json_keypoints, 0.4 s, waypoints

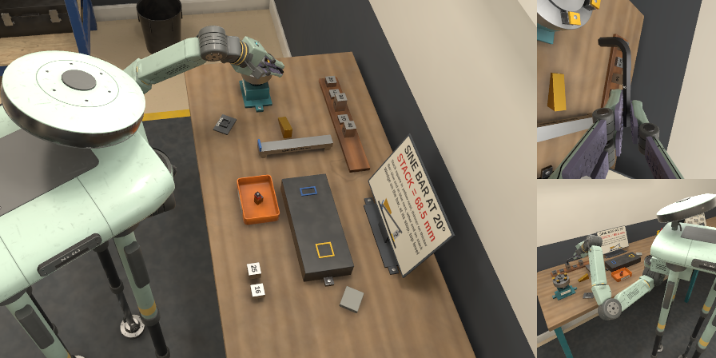R 724 116 241, 77 -15 -62, 61 -11 79, 7. Base. Camera -78 -749 1329, 40 43 -81, 78 -62 6
{"arm": {"points": [631.3, 133.2, 315.6, 715.7, 117.2, 230.7, 732.2, 114.1, 252.0]}, "base": [0.0, 0.0, 0.000]}

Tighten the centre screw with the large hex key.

{"arm": {"points": [644.3, 187.0, 274.5, 742.4, 177.8, 205.3, 752.5, 176.8, 222.6]}, "base": [0.2, -0.3, 0.000]}
